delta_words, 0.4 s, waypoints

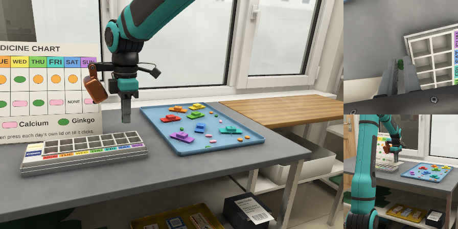R -120 256 670, 0 100 1, 37 1 -93, 11. Camera 331, 2 34 94, 100 -5 0

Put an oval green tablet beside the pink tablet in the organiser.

R left 97 down 4 near 105 tipnear 1 ccw 1 close 2
